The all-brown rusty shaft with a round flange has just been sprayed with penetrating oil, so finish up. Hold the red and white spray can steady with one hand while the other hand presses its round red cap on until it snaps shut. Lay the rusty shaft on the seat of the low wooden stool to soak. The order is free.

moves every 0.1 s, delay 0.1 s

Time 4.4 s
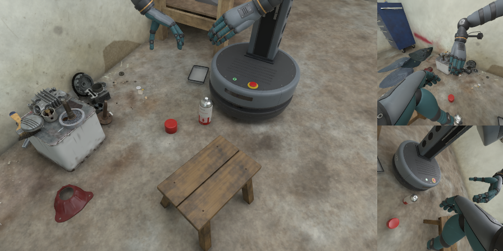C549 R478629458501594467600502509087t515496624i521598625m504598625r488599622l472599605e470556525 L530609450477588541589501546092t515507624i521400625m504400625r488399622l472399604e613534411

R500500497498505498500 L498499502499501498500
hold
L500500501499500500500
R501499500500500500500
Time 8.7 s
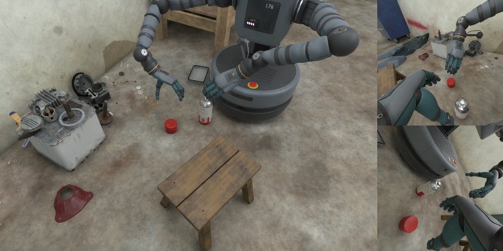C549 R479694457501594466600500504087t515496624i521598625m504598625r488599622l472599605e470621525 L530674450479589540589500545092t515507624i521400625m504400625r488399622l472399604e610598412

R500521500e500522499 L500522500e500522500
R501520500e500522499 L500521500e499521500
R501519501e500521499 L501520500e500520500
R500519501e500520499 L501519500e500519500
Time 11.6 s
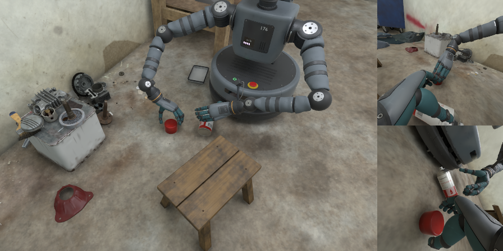C549 R479729455501594466600500504076t515501624i521592625m504592625r488593622l473594608e473649517 L523711459461567563589508545091t515506625i521400626m504399625r487399622l472400604e620656417

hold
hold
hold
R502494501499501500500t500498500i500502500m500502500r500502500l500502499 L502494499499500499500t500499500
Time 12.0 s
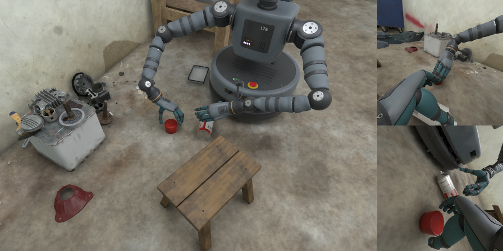C549 R479729454501594466600500504076t515501624i521592625m504592625r488593622l473594608e473649517 L523711459462567564589508545093t515507624i521400626m504399625r487399622l472400604e619656417

R504487502499502500500t500496500i500504500m500504500r500504500l500504498 L505486496497500497500
R508480503498503499500 L509478490494500495500
R515477504497504499500t500499500i500501500m500501500r500501500l499502499 L514473486492500493500
R525477505496505499500t500495500i500505500m500505500r500505500l499506497 L520469480489500491500
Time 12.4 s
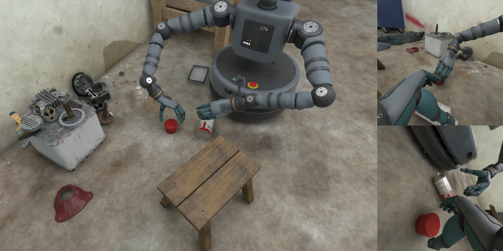C549 R481723455501593463600499501083t515497624i521595625m504596625r488597622l473594607e471645525 L526704456466573559589506544092t515506624i521400626m504399625r487399622l472400604e619641412

R534480506495506499500t500496500 L524468475488499490500
R542486507495506499500m500504500 L524472474489500491500e505433502
R548491508495506499500 L522478476491500492500e502441508
R551493508494506498500 L516484482494500494500
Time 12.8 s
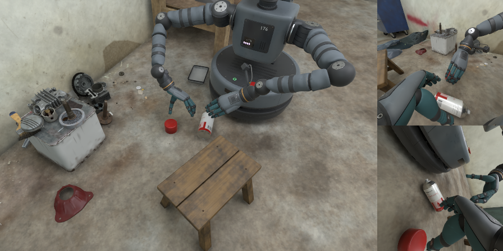C549 R497716458498590457600498492092t515493624i521600625m504600625r488601622l473597606e472640535 L536692444476586545589501545092t515506624i521400626m504399625r487399622l472400604e622613412

R551494507494506498500 L510490489496500496500
R545494506496505498500 L505496495
R538495505497504499500e499499498 L501499499
R527496504497503499500e499499496
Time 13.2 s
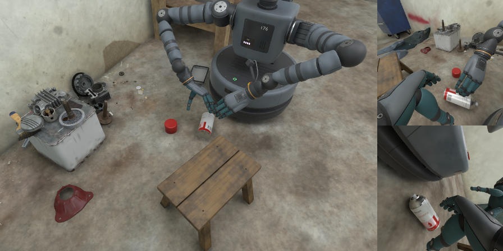C549 R518713461496587451598495483092t515493624i521600625m504600625r488601622l473597606e472639538 L540688440481589541589499545092t515506624i521400626m504399625r487399622l472400604e622606414

R518497502497502499500
R509499501
hold
R501500500
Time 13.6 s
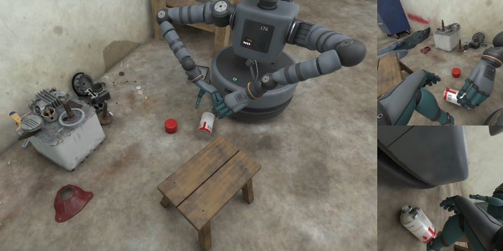C549 R524712462495585448598494481092t515493624i521600625m504600625r488601622l473597606e472640537 L540688440481589541589499545092t515506624i521400626m504399625r487399622l472400604e622606414

hold
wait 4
R499500500
hold
hold
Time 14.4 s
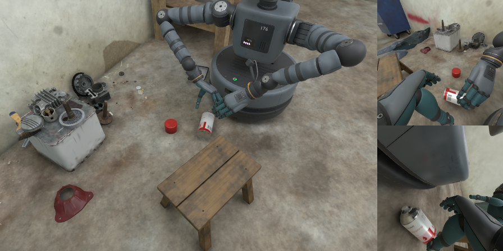C549 R524712461495585448598494481092t515493624i521600625m504600625r488601622l473597606e472640537 L540688440481589541589499545092t515506624i521400626m504399625r487399622l472400604e622606414

hold
R500505499t500502500i500498500m500498500r500498500l499502499
R500512497
R500519495500501500500
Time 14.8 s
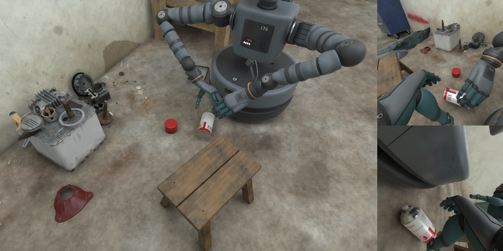C549 R524714461495585448598494481090t515494624i521599625m504600625r488600622l473597606e472641536 L540688440481589541589499545092t515506624i521400626m504399625r487399622l472400604e622606414

R499524493t500503500i500496500m500498500r500498500l500499500
R499528492t500504501i500496501m500499500r500495500
R499529492t500513501i500492501m500496500r500496500
R499524494500501500500t500501500i500498500m500499500
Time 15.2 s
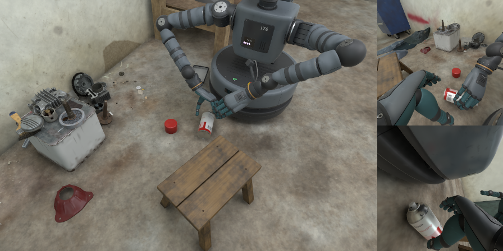C549 R524725458495586448598494480083t515498625i521595625m504598625r488596622l473593608e473648529 L540688440481589541589499545092t515506624i521400626m504399625r487399622l472400604e622606414

R500518496t500510500i500494500m500497500
R500512498t500495499i500503500
R500506499i500503500
R500502500
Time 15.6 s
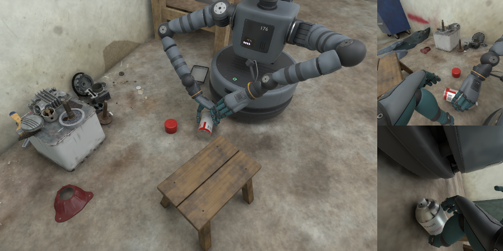C549 R523733456495586449598494479074t515504625i521592626m504595625r488595622l474592608e474652528 L540688440481589541589499545092t515506624i521400626m504399625r487399622l472400604e622606414

R500500499
R500500500t500503500i500498500m500497500r500497500l499496501
Rt500509500i500492500m500492500r500492500l499491501
Rt500513500i500488500m500488500r500488500l499488501
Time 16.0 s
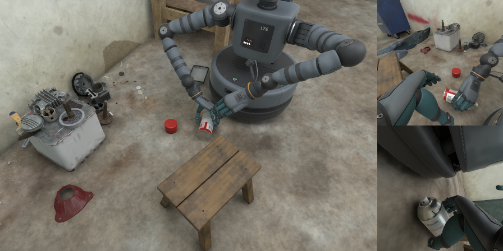C549 R523733456495586448598494479077t515501624i521593626m504593625r488594622l473589609e474652528 L540688440481589541589499545092t515506624i521400626m504399625r487399622l472400604e622606414

Rt500512500i500489500m500488500r500488500
Rt500511500i500503500m500502500r500488500l500498499
Rt500506500i500498500m500500499r500498500l500504500
Rt501517499i500492500m500497499r500499500
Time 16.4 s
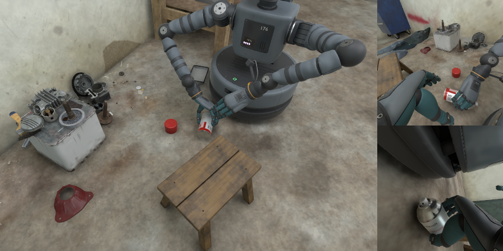C549 R523733456495586448598494479063t515509624i521587626m504587626r488581622l473580609e474652528 L540688440481589541589499545092t515506624i521400626m504399625r487399622l472400604e622606414

Rt502526496i500484499m500491499r500496499
Rt502528495
Rt501529495i499483499m500490499l500498500
Rr501495500
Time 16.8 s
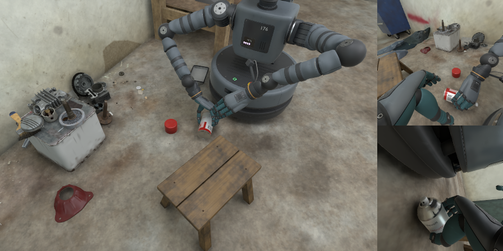C549 R523733456495586448598494479059t516511624i521586626m504586625r487582621l473583610e474652528 L540688440481589541589499545092t515506624i521400626m504399625r487399622l472400604e622606414

hold
hold
R500496500
R500492500501500500500
